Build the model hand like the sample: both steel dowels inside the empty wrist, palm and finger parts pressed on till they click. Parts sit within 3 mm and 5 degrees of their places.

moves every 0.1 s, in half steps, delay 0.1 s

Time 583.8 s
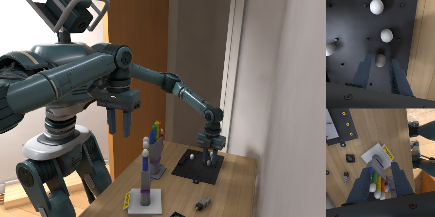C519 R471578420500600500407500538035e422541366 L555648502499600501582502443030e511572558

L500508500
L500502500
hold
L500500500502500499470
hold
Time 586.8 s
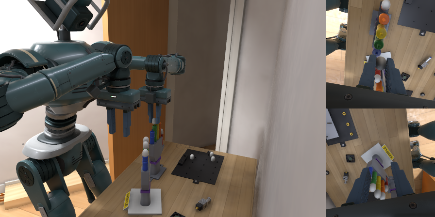C519 R471577420501600500407501538035e422540366 L495592477500600501593500463016e517548546

hold
hold
hold
L503508501
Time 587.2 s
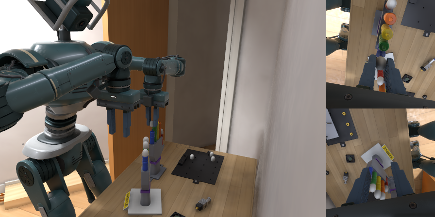C519 R471578420500600500407501538035e422540366 L493594477499600502593501464016e516549546

L503518501498500501500
L503520501
L500520500
L499520498
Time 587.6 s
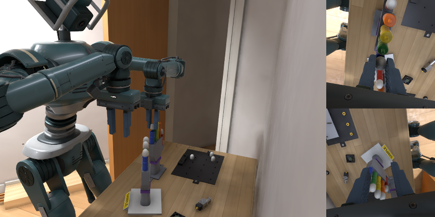C519 R471578420500600500407501538035e422540366 L494597477499600501593501463016e516551547

L500520500
L501526502
L501530502
hold
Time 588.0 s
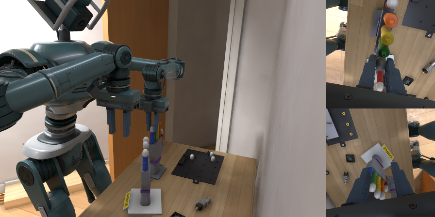C519 R470578420501600500407501538035e422540366 L493600477499600500593501463016e516552547

hold
hold
L501510502
L501498502
L502496499
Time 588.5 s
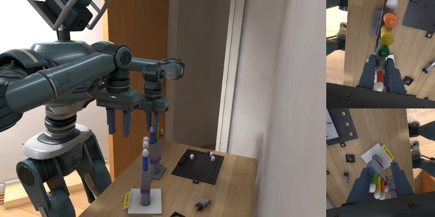C519 R470578420500600500407501538035e422540366 L494600477499600500593501463016e516552547

L500494500
hold
hold
L500494500499500498513
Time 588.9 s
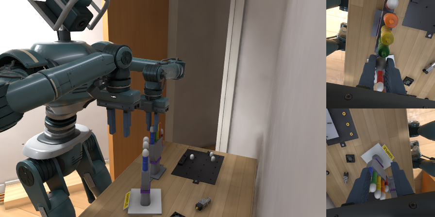C519 R471578420500600500407500538035e422540366 L494600477499600501593501463016e516552547

hold
hold
L500502500
L500500500
L500492500
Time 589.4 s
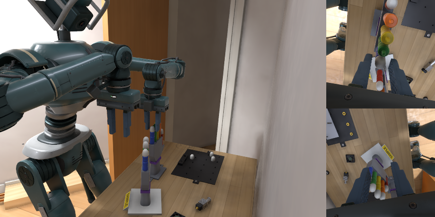C519 R471578420500600500407501538035e422540366 L494599477500600500593500464029e516552547

L503478501501500502500
L518462501501496502500
L538456502500490500500
L564484503500484500500
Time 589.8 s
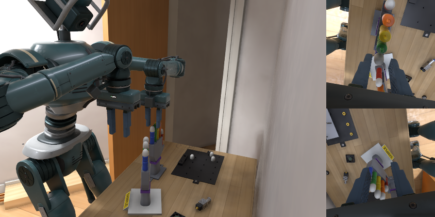C519 R471578420500600500407500538035e422540366 L495594477499600501593501465029e516550548

L586518508500480500500
L593538511500476500500
L590546514500474500500
L586552518500472500500
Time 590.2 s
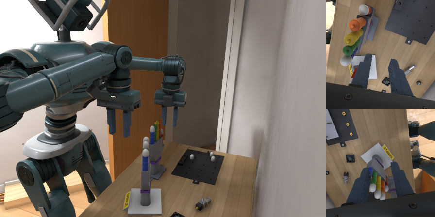C519 R471578420500600500407501538035e422540366 L512595479499600501598502479029e516550552

L584554524499472498500
L580558530501470497500
L576560536501470497500e495514519
L571558540499470498500
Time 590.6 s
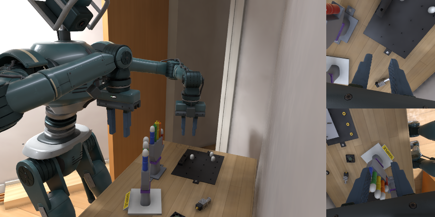C519 R471578420500600500407501538035e422540366 L530608484499600501600501501029e515555556

L568558543500472500500
L564562549500472500500
L560564551499472498500
L558562551499474498500
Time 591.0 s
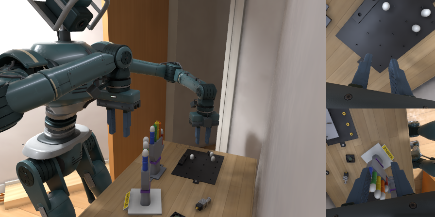C519 R471578420500600500407501538035e422540366 L545621494499600501597501523029e513560561

L555562555500478500500
L549562551500482500500
L540558544499484498500
L528544530
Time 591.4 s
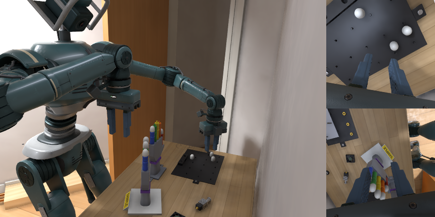C519 R471578420500600500407501538035e422540366 L557635507498600501592501539029e512565562

L515528515
L504514505
L501504502
hold
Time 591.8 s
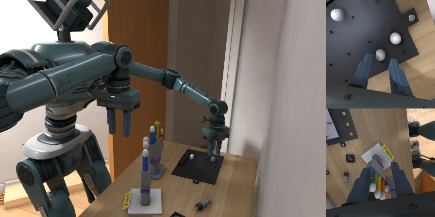C519 R471578420500600500407501538035e422540366 L561642511499600501590500543029e511568562

hold
L500506500
L500516500503498501500
L498524501e502502488
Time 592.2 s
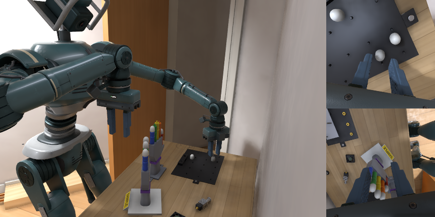C519 R471578420500600500407500538035e422540366 L561643511499600501590500543029e511568562

L499526498
L499522498
L500518500
L501508502
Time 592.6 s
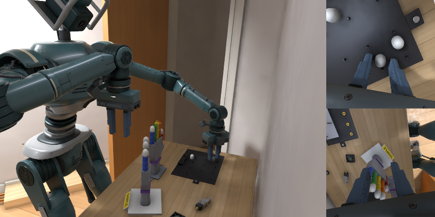C519 R471578420500600500407501538035e422540366 L561648511499600502590500543029e511569560

hold
L500500500500500500470
hold
hold
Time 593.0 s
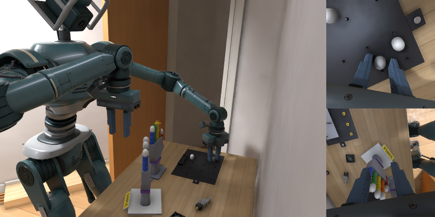C519 R471578420500600500407500538035e422540366 L561649511499600502590500543024e511570559

hold
hold
hold
L500486500
L497468499500502500500
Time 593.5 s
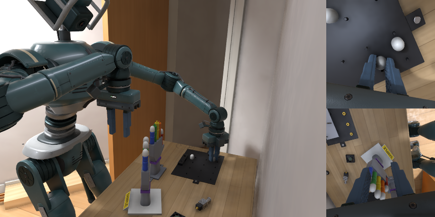C519 R471578420500600500407500538035e422540366 L561649511499600502590500543016e511570559

L484444494500508500500
L466428486500514500500
L450420480500520500500
L439420473501524502500
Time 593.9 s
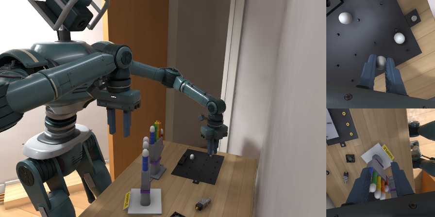C519 R471578420500600500407500538035e422540366 L558638510499600502592500538016e511565564

L431422470501528502500
L429426469501530502500
L427430470500532500500
L424432469500532500500
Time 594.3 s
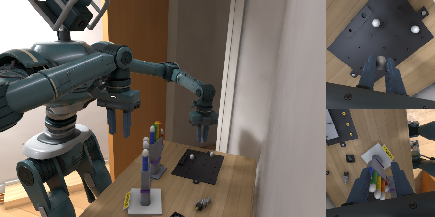C519 R471578420500600500407500538035e422540366 L543620503500600502598500518016e511559569

L423434467501532502500
L421436466501532502500
L418438465501532502500e511476480
L418440465498530501500e512474471
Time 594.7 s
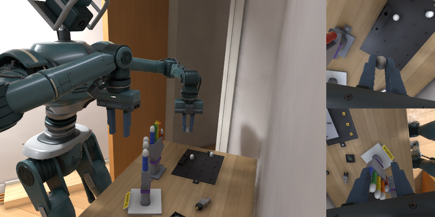C519 R471578420500600500407500538035e422540366 L526606496500600502600500494016e512555568

L418444465499528503500e512472467
L416446464501526502500e513474458
L416456466500522500500
L423468467500518500500
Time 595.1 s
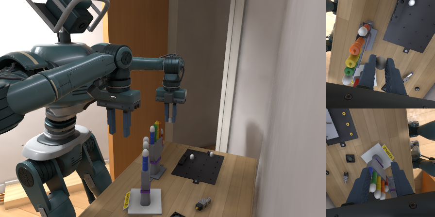C519 R471578420500600500407500538035e422541366 L508593487500600501596500472016e515549560

L447490477501510502500
L470506486
L487510495
L497504499498502501500
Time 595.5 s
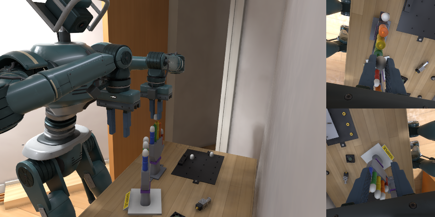C519 R471578420500600500407500538035e422541366 L496589482500600502593501464016e516547552

hold
L500500500500500500500
L500500500
L500502500
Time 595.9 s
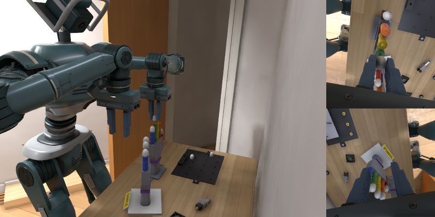C519 R471578420500600500407501538035e422541366 L496590482500600501593501464016e516548552

L500510500
L500518500
L500520500
L500520500
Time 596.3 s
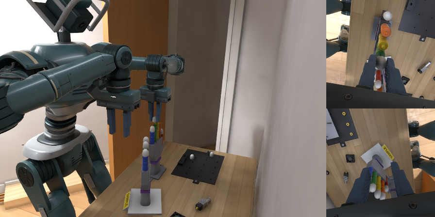C519 R471578420500600500407501538035e422541366 L496592482500600501593501464016e516549552

L500520500
L500520500
L500526500
L500530500
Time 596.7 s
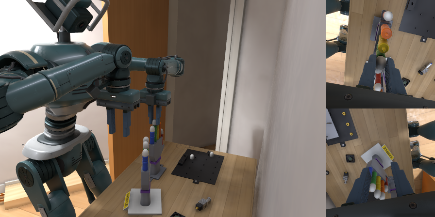C519 R470577420501600500407501538035e422541366 L495595482500600501593500464016e516550552

L500526500
hold
hold
L500510500
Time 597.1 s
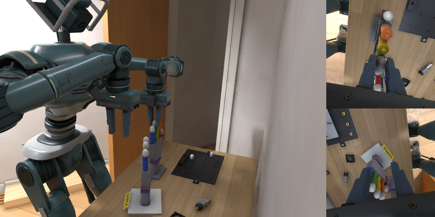C519 R470578420501600500407501538035e422541366 L495596482500600501593500464016e516551552

L500498500
L500496500
hold
hold
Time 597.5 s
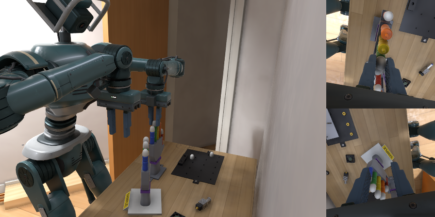C519 R471578420500600500407500538035e422541366 L495596482500600501593501464016e516551552

hold
L499494498500500500513
hold
hold
hold
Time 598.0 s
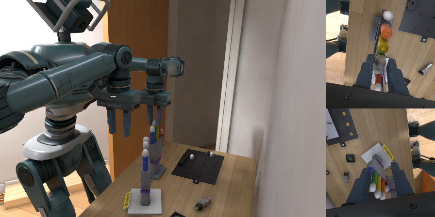C519 R471577420500600500407501538035e422541366 L495595482500600501593501464027e516551552

hold
L501492502
L503480503
L516464508502496499500
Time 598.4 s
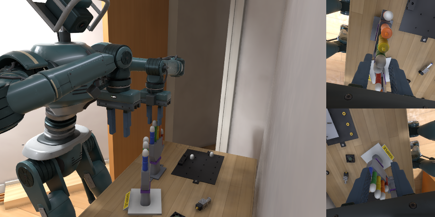C519 R471578420500600500407500538035e422541366 L495594482500600501593501464029e516550552

L534458518502490499500
L554486531500484500500
L572522543500478500500
L579546545500476500500
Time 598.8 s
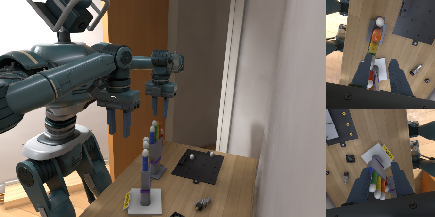C519 R471578420500600500407501538035e422541366 L502588486500600502595501470029e516547557

L577552544500474500500
L574556543500472500500e484516550
L573558541499472498500
L572560542499472498500
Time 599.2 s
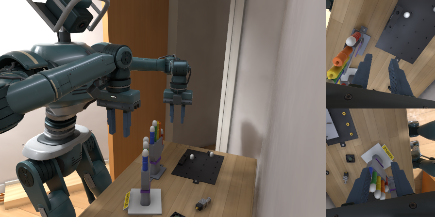C519 R471578420500600500407501538035e422541366 L519599496499600502599501490029e512552569

L571560540500470500500
L571562540500470500500
L568562539500472500500
L568564539500472500500
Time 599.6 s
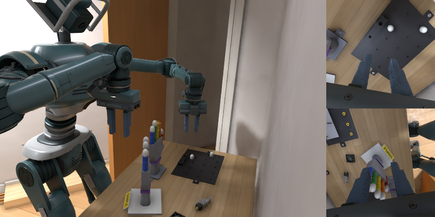C519 R471578420500600500407501538035e422541366 L535613505499600501599501512029e510557574

L568566539501472497500
L566566538501474497500
L563568537500478500500
L559566532500482500500
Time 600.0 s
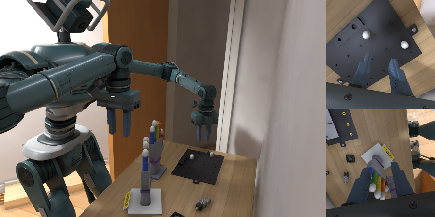C519 R471578420500600500407501538035e422541366 L550627514499600502594501533029e509562574

L551562529499484498500e503518481
L534546518
L518528508
L507514501
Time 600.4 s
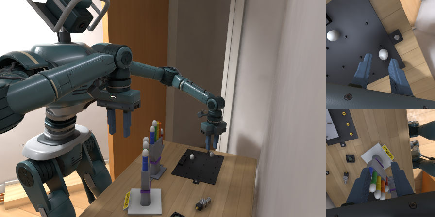C519 R471578420500600500407501538035e422541366 L560640521499600502590501543029e509566570

hold
hold
hold
L500506500
L500516500
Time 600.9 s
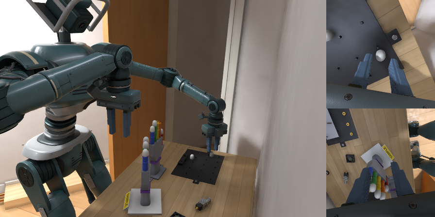C519 R471578420500600500407501538035e422541366 L561642521499600502590500543029e509567569

L500524500
L501526502
L501522502
L500516500
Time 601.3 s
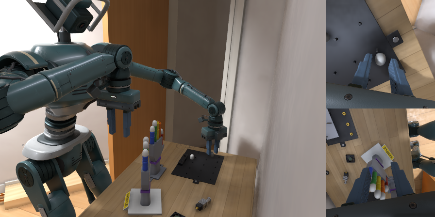C519 R471578420500600500407501538035e422541366 L561647522499600502590500543029e509569568

L499508498
hold
hold
L500500500500498500470
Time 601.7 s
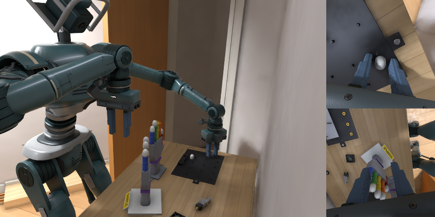C519 R471578420500600500407501538035e422541366 L561649521499600502590500543029e509570568

hold
L500500500500500500500
hold
hold
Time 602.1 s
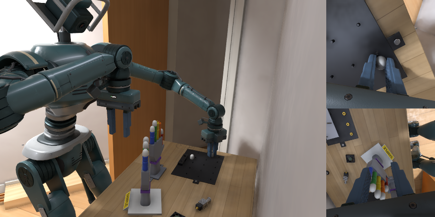C519 R471578420500600500407501538035e422541366 L561649521499600502590500543016e509570568

hold
L497488499
L490472496500502500500
L472454486500508500500
L452442474500516500500
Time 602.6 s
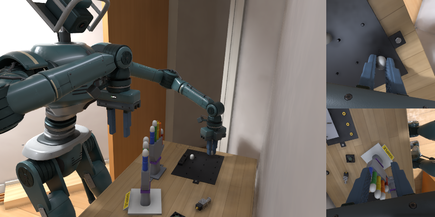C519 R471578420500600500407500538035e422541366 L559645521499600502591500542016e509569569

L439432469500522500500
L434428467501524502500e498468522
L432428466501526502500e502468514
L429430465501530502500e503472507
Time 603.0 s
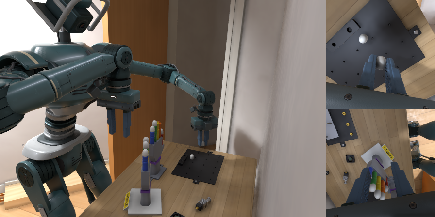C519 R471578420500600500407500538035e422541366 L546630513500600502596500527016e508563575

L429430465501532502500
L428430463499532503500
L428430463499532503500
L428430463500532500500
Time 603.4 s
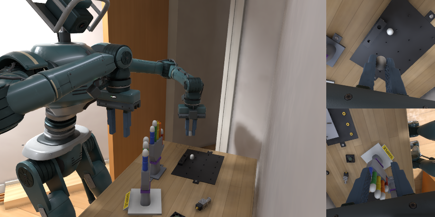C519 R471578420500600500407500538035e422541366 L531614505499600501600501503016e509558576

L428432463500532500500
L427434461501530502500
L427436461501528502500
L426438462500526500500
